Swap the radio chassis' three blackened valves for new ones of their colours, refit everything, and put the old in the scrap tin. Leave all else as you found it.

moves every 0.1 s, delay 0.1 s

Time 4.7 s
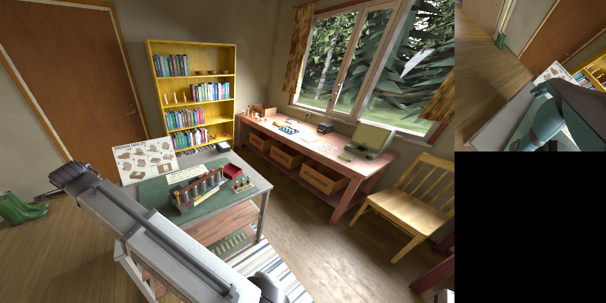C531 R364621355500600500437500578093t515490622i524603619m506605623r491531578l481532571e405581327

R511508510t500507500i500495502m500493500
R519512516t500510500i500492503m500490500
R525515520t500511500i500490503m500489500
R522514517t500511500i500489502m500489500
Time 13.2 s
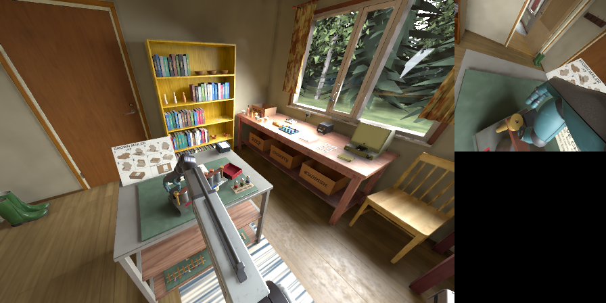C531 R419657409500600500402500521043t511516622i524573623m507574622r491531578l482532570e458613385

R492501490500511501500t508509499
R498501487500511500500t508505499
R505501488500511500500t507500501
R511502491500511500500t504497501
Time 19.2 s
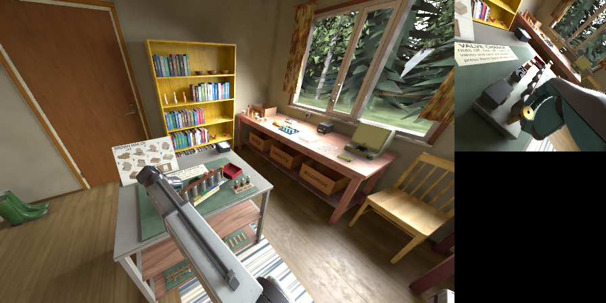C531 R426657404500600500566500575021t515530622i524566623m507567623r491531578l481532570e428612363

Rt500501500i500499500m499499500
Rt500506498m499497499r500500499l501500500
Rt501510497i499498499m499495499r500499496l501499496
Ri499497499l502499496
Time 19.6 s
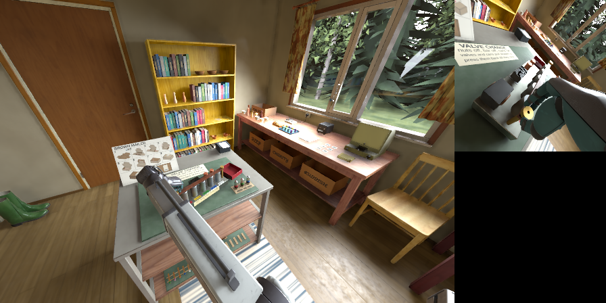C531 R426657404500600500566500575021t515531622i524566623m506567623r491531578l482532570e428612363

Rt501510497i499495499m500494498r500499496
Rt501511497i499494499r500499496l502500496
Rm500493498r500499496l501500496
Rt501512496r500499496
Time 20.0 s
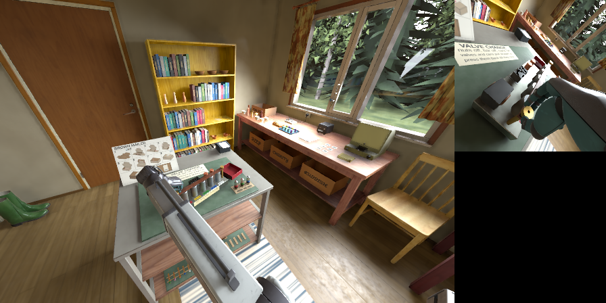C531 R426657404500600500566500575019t515532621i523565623m506567623r492530574l483531565e428612363

R501501501500497500500r500499496l501499496
R501501500499479500500i499494499r500499496l501500496
R501501500499458500500t501513495m500493497r500499496
R501500500500448500500t501514495i499493498m500492497r500499496l500500497
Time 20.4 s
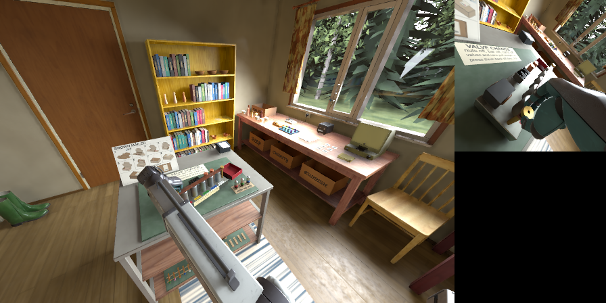C531 R426657404500600500555500583018t515533622i523565623m506566623r492529570l484531560e431612361

R501500501501448501500t501516494i499492498m500491496r500500496
R501500501501465501500
R501499501501484501500r500500497
R500499501500491500500m500491497r500501497
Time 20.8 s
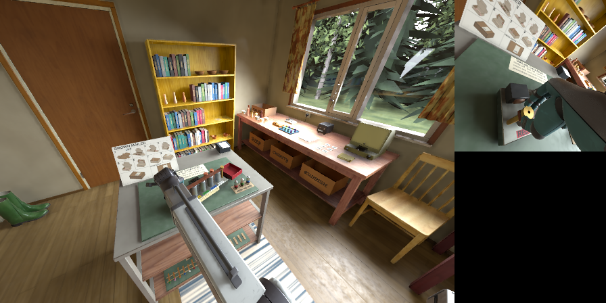C531 R426657403500600500491500600018t515533621i523565623m506566622r492528566l483531557e448612357

R501499501500491500500
R501499501500493501500
R501499501500495501500
hold
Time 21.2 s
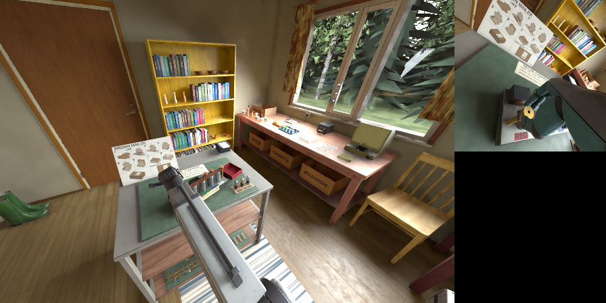C531 R426656403500600500478500598018t515533621i523565623m506566623r492529564l483531556e451612358

hold
R500502501
hold
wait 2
R500496501
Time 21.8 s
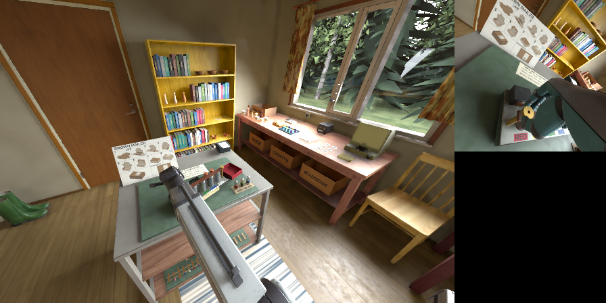C531 R426656404500600500476499597018t515533621i523565623m506566623r492529564l483531556e452611358

R500491501
R500485499500498500500
R498483498500497500500
R496488495499496500500
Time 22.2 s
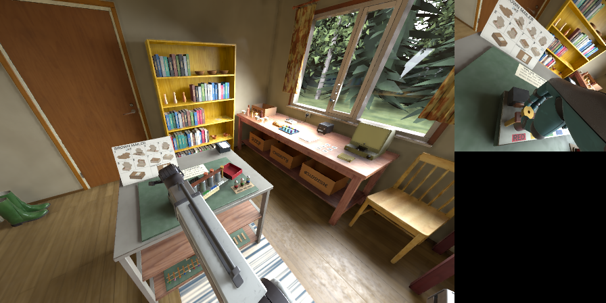C531 R426651403500600501475499597018t515533621i523565623m506566623r492529564l483531556e452608358

R494497491499495500500
R493507489500492500500
R492515487500489500500
R491523486500485500500
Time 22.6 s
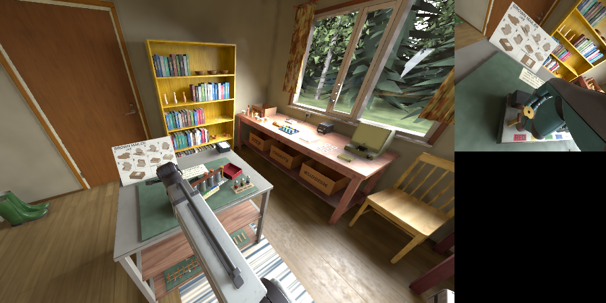C531 R423649399500600500467500594018t515533621i523565623m506566623r492529564l483531556e451606356

R490528485500483500500
R490529485500482500500
R491530486499482500500
R492531487499482501500
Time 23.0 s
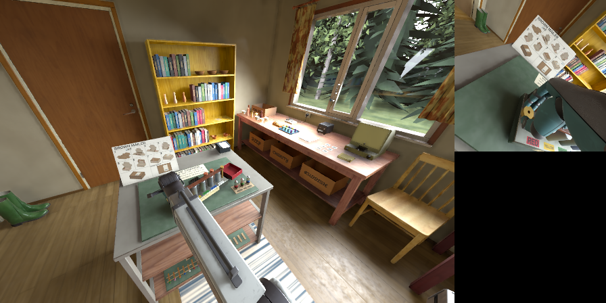C531 R419660393500600501445500583018t515533621i523565623m506566623r492529564l483531556e453615352

R492531488500482501500
R493531489500482500500
R494532490499483500500
R495533492499486501500
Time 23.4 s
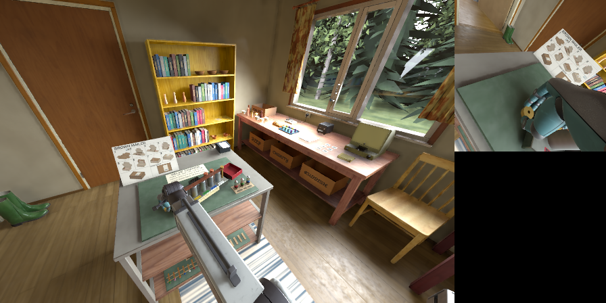C531 R415673387500600501424500565018t515533621i523565623m506566623r492529564l483531556e454625352

R496534495500489501500
R498531497500494500500
R500525499
R501518500t500515494m499490496
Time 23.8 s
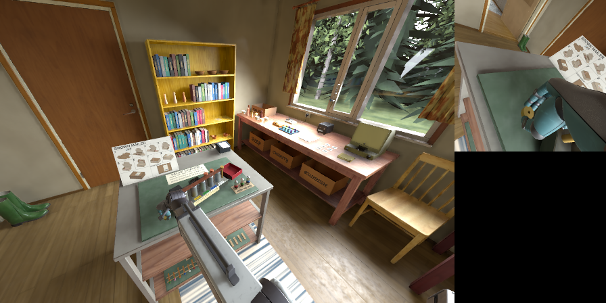C531 R413687384500600500414500552018t515533621i523565623m506566623r492529564l483531556e454636353

R501511501
R500506501
hold
hold
